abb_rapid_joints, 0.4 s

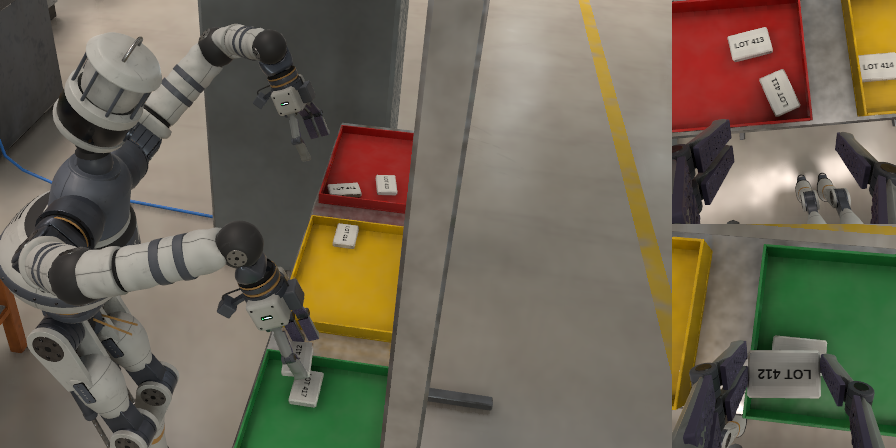R joints 148 45 60 57 -66 -85 3, 537 -384 1075, 39 6 -92, 10 -99 -3, 69. L joints 156 39 75 91 -68 -91 45, 446 186 1121, 40 -3 -91, -8 -100 0, 95. Torso joints 417. Camera 706 -1255 1972, -11 80 -59, 99 16 4
T_ROB_R: MoveAbsJ [147.8,45.0,60.4,57.3,-66.4,-85.2,2.9], vmax, fine, tool0;
T_ROB_R: g_MoveTo 68.8;
T_ROB_L: MoveAbsJ [155.6,38.6,74.6,90.6,-67.9,-90.6,45.2], vmax, fine, tool0;
T_ROB_L: g_MoveTo 95.4;
Set_torso [416.8];

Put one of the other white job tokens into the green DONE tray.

T_ROB_R: MoveAbsJ [146.3,45.1,54.5,42.2,-68.3,-85.4,3.4], vmax, fine, tool0;
T_ROB_R: g_MoveTo 58.0;
T_ROB_L: MoveAbsJ [155.5,38.6,74.6,90.6,-68.0,-90.6,45.2], vmax, fine, tool0;
